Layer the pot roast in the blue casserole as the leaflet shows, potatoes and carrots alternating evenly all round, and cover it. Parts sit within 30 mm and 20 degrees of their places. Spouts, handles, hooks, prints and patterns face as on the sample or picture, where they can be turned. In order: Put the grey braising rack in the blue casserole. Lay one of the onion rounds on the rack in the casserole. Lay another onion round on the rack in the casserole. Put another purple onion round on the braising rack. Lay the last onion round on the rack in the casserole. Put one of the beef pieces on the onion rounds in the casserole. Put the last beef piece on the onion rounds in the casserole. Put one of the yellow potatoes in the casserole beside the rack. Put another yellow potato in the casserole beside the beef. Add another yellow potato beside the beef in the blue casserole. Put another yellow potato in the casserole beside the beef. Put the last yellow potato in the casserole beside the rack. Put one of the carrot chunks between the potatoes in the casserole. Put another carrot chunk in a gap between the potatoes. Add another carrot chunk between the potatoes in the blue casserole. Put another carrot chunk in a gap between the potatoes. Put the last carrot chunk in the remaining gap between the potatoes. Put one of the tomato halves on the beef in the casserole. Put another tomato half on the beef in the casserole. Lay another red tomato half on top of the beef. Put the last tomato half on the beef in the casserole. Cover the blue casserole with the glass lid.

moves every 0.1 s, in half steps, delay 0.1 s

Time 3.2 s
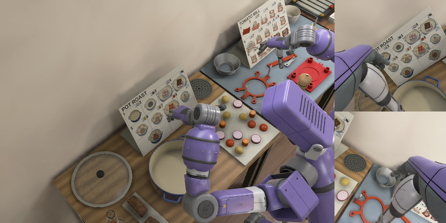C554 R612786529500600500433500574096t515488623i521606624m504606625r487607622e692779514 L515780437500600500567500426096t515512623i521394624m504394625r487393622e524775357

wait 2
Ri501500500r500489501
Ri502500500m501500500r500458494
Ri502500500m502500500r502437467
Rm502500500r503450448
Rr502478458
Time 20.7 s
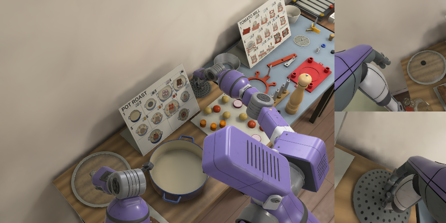C554 R538858551500600500446500584016t515531624i524563625m506562625r490540566e594797471 L456757365500600500581500441096t515512623i523394624m506394625r490460567e477765301

Rt500504500i500495500m500495500
R500502500t500505500i500495500m500499500
Rt500505500i500494500
Rt500505500i500494500
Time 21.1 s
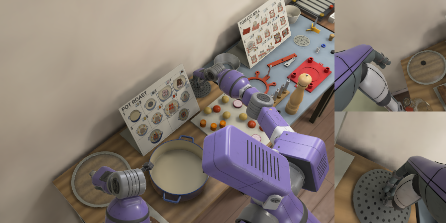C554 R538858551500600500446500584007t515536625i524557626m506559626r490540566e594796471 L456757365500600500581500441096t515512623i523394624m506394625r490460567e477765301

Rt500505500i500499500m500501500
Rt500504498i499498498m500497499
Rt501508497i498496498m500495498r500501498
R502500500t502509496i498494498m500494498r500500497
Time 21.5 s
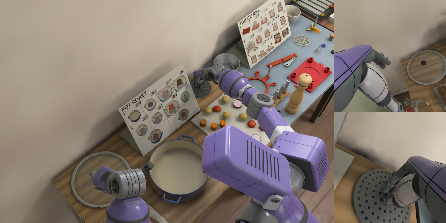C554 R538858551500600500446500584004t514538625i524555625m506559626r490540566e594796471 L456757365500600500581500441096t515512623i523394624m506394625r490460567e477765301

R500496500t501507497i499495498m500496498r500500497
R500490500t501506498i499496499m500497499r500500497
R500484500r500500497
R500478500i499497499r500500497
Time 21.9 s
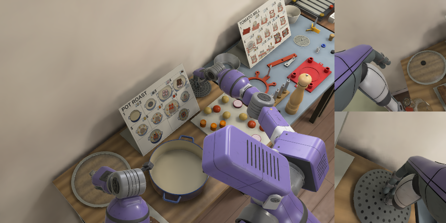C554 R538857551500600500446500584003t515538624i524554625m506558625r490541562e594796471 L456757365500600500581500441096t515512623i523394624m506394625r490460567e477765301

R500472500r500501497
R500472500t501507498m500496499
R500482500t501508497i499496498m500496498r500501498
Rt501509497i499495498m500495498r500501498
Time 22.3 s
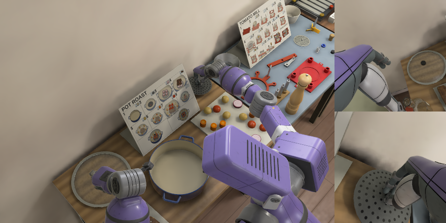C554 R538852551500600500446500584003t515538624i524555625m506558626r490541558e597795472 L456757365500600500581500441096t515512623i523394624m506394625r490460567e477765301

hold
Rr500501499
R500490500r500501499
R500470500
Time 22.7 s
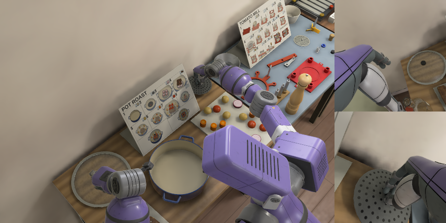C554 R538852551500600500446500584002t515539624i524554625m506558625r490543556e597794472 L456757365500600500581500441096t515512623i523394624m506394625r490460567e477765301

R500444500
R500424500
R500410500500500502500
R500406500
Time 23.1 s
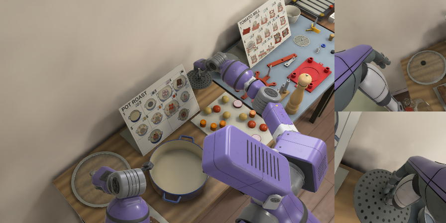C554 R538841551500600500446500584002t515539624i524554625m506558625r490543556e600791474 L456757365500600500581500441096t515512623i523394624m506394625r490460567e477765301

R500404498e508456508
R503402497
R507410485
R515420467500496500500
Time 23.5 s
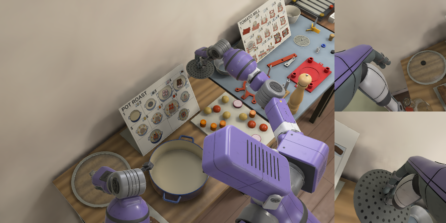C554 R539818550499600500446500584002t515539624i524554625m506558625r490543556e602782475 L456757365500600500581500441096t515512623i523394624m506394625r490460567e477765301

R524440446500494500500
R530468427500494500500
R533490413500492500500
R533498407498492500500
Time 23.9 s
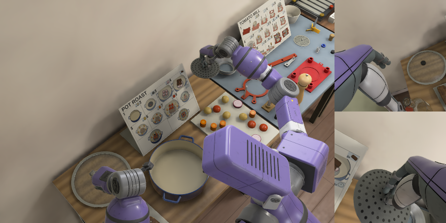C554 R544808538500600501443499582002t515539624i524554625m506558625r490543556e615780476 L456757365500600500581500441096t515512623i523394624m506394625r490460567e477765301

R527500406498490500500
R521502404498490500500i499496499m499495497
R519502404498488500500
R513502403498488500500
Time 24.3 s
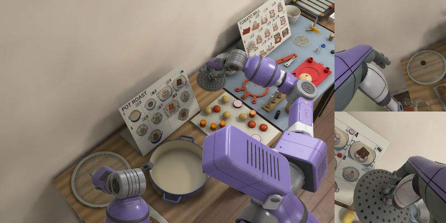C554 R550808518500600501437499578002t515539624i524554625m506558625r490543556e632779473 L456757365500600500581500441096t515512623i523394624m506394625r490460567e477765301

R507500403498488500500
R500502404496488499500
R497502401496486499500
R491500402498486500500
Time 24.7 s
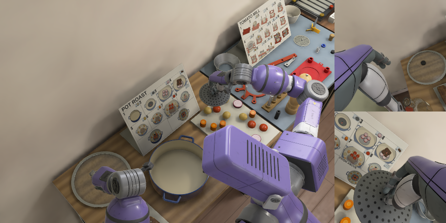C554 R551808497500600501431499572002t515539624i524554625m505558625r490543556e641776470 L456757365500600500581500441096t515512623i523394624m506394625r490460567e477765301

R484500406498486502500t500508497
R476500405498486500500e486500509
R471502408498488500500
R465502408500488500500
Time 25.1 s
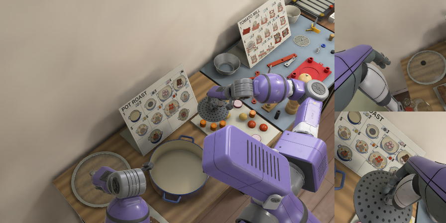C554 R547808477500600501424500565002t514539624i524554625m505558625r490543556e641776470 L456757365500600500581500441096t515512623i523394624m506394625r490460567e477765301

R462508412500488500500
R457512415500488500500
R452518418498488500500
R450522421498488500500
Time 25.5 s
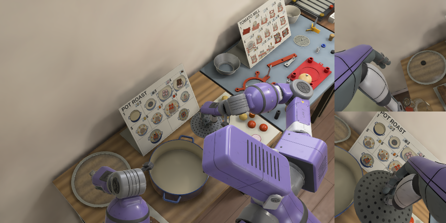C554 R539810458500600501419499558002t514539624i524554625m505558625r490543556e628780474 L456757365500600500581500441096t515512623i523394624m506394625r490460567e477765301

R446530427498490500500e410528507
R445538431500490500500e412530501
R446544437500492500500e415536494
R447552443500492500500e425540488
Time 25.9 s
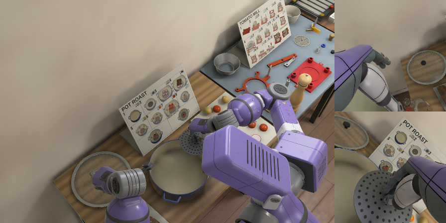C554 R527817442500600500414500552002t514539624i524554625m505558625r490543556e609786475 L456757365500600500581500441096t515512623i523394624m506394625r490460567e477765301

R448562448500494502500e434542482
R454572455500494502500
R461576463t499508498
R468584470500496500500
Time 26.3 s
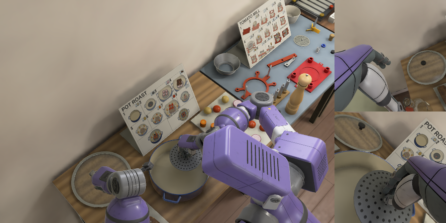C554 R517831432500600500412500548002t514539624i524554625m505558625r490543556e594795472 L456757365500600500581500441096t515512623i523394624m506394625r490460567e477765302

R474588478
R483588486e496540483
R490578490e501532486
R495564495
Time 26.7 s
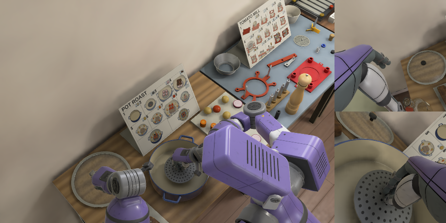C554 R512850428500600500412500547002t513539624i524554625m505558625r490543556e590806467 L456757365500600500581500441096t515512623i523394624m506394625r490460567e477765301

R498542498
R500520500
hold
hold
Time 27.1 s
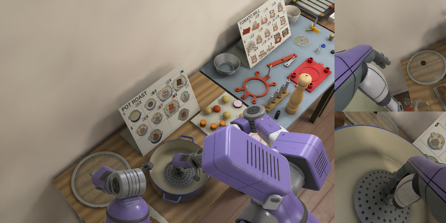C554 R511857427500600500412500547002t513539624i524554625m505558625r490543556e591810465 L456757365500600500581500441096t515512623i523394624m506394625r490460567e477765302

Rt500505499i500498499m500497499
Rt500501500i500499500m500499500
R500498500t500499500i500501500m500501500
R500494500t500498500i500502500m500501500
R502482500t500498500i500503500m500502500
R503466505t500497500i500503500m500503500
R511446517500498500500t501492500i500509500m500508500r500499503
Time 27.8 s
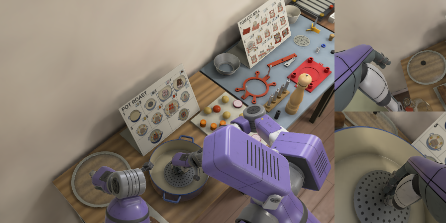C554 R511856427500600500412500547006t513537624i524556625m505560625r490543556e591809465 L456757365500600500581500441096t515512623i523394624m506394625r490460567e477765302

R522432529t501487500i500514500m500513500r500499505e525456526
R539432547500498500500t501484500i500517500m501516500r500499505e554446534
R552442562500496500500t501482500i500518500m501517500r500499505
R564456573500494500500r500499505
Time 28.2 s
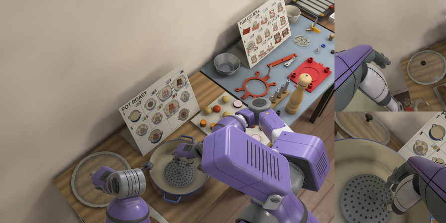C554 R516843433499600500411499546032t514524625i524570625m506573625r490542560e597801470 L456757365500600500581500441096t515512623i523394624m506394625r490460567e477765301

R568470572500494498500m500504500r500499504
R575480571500494498500
R577488568500494500500r500499501
R582494567500494500500
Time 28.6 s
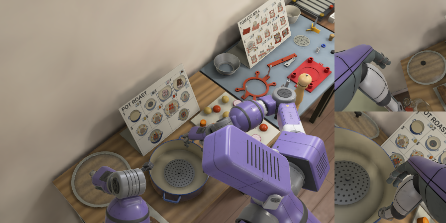C554 R530835448500600500409500542055t515512624i524582625m506583625r490541565e620790474 L456757365500600500581500441096t515512623i523394624m506394625r490460567e477765301

R587498562500492500500
R588500558500492500500
R592504557500494500500
R593506551498494500500
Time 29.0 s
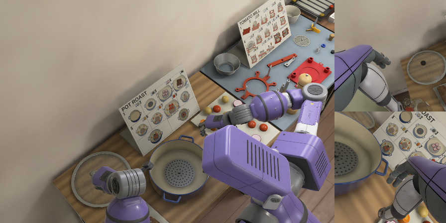C554 R549834462499600501407499536056t515511624i524582625m506583625r490540566e645777467 L456757365500600500581500441096t515512623i523394624m506394625r490460567e477765301

R595506545498494498500e576442441
R593508541500494498500
R590514536500494500500
R574520526
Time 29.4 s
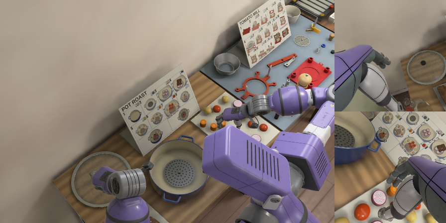C554 R566836471500600500406500533056t515511624i524582625m506583625r490540566e662764455 L456757365500600500581500441096t515512623i523394624m506394625r490460567e477765302

R550522517
R527516508
R508506502
hold
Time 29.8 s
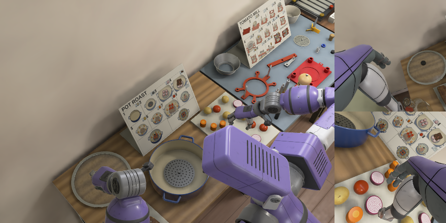C554 R580840476499600500405500531056t515511624i524582625m506583625r490540566e667758449 L456757365500600500581500441096t515512623i523394624m506394625r490460567e477765302

hold
R498524498500498500500
R499550496
R498566498
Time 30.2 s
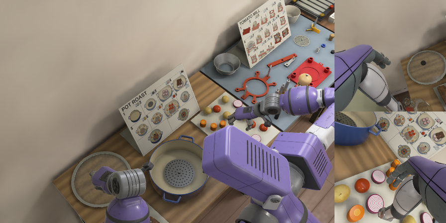C554 R581841476500600500405500530056t515511624i524582625m506583625r490540566e666758449 L456757365500600500581500441096t515512623i523394624m506394625r490460567e477765302

R498568498
R500554500
R500534500
R500518500
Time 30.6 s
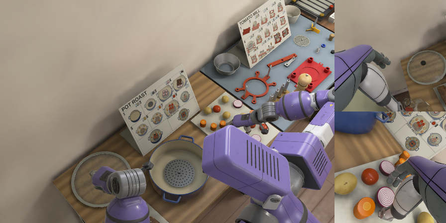C554 R580855475500600500405500530056t515511624i524582625m506583625r490540566e663764454 L456757365500600500581500441096t515512623i523394624m506394625r490460567e477765302

hold
R500502500500500498500
hold
hold
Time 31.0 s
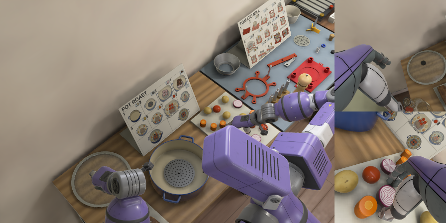C554 R580857475500600500405500530056t515511624i524582625m506582625r490540566e662765455 L456757365500600500581500441096t515512623i523394624m506394625r490460567e477765302

Rt500503500i500497500m500497500
Rt500505500i500495500m500495500
hold
Rt500505500i500495500m500495500
Rt500504500i500495500m500495500
Rt500504500i500495500m500495500
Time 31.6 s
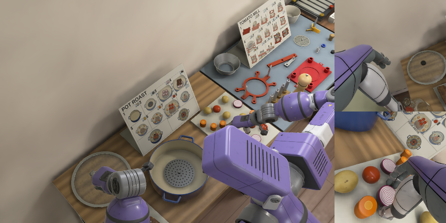C554 R580857475500600500405500530048t515514625i524577625m506577625r490540566e662765455 L456757365500600500581500441096t515512623i523394624m506394625r490460567e477765302

Rt500505500i500495500m500495500
Rt500500499i500495500m500498500
Ri499495500m500501500
Rt500504500i499499500m500499500
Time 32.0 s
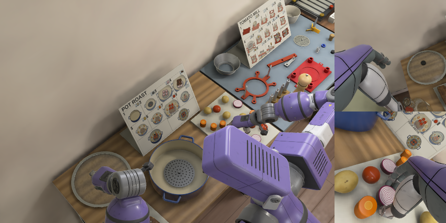C554 R580857475500600500405500530042t515515625i524572626m506573625r490540566e662765455 L456757365500600500581500441096t515512623i523394624m506394625r490460567e477765302

Rt501510499i499497499m500496499r500501498
Rt501512499m500495499r500500497
R502498500i500495499m500495499r500500497
R498478500t500509499r500500497
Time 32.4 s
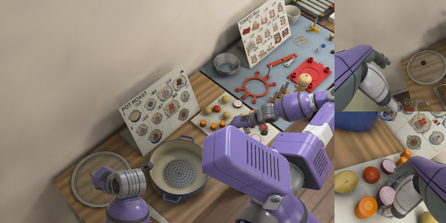C554 R580857475500600500405500530040t515517624i524572625m506573625r490541564e662765455 L456757365500600500581500441096t515512623i523394624m506394625r490460567e477765302

R492454498r500500497
R487446495i499495499r500500497
R483452494e510494490
R488472497r500501497
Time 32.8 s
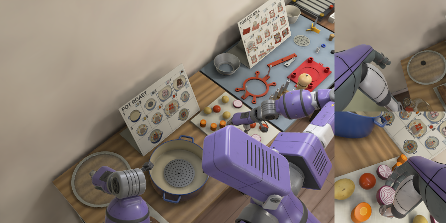C554 R579850475500600500405500530039t515517624i524571625m506572625r490540560e663762453 L456757365500600500581500441096t515512623i523394624m506394625r490460567e477765302

R496490499
hold
Rr500501498
R496498499
